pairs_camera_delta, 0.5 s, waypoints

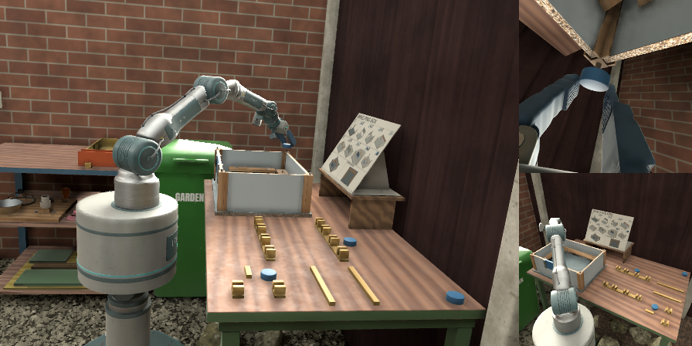R 128 -155 2170, 39 57 72, -79 -20 58, 41. Base. Camera 1312, 7 -97 -23

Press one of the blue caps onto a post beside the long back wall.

position x=+1 y=+21 z=+5 rotation rx=+0.2 ry=+0.0 rz=-0.1 grip=-9 | base forward=+0 left=+0 turn_left=+0.0
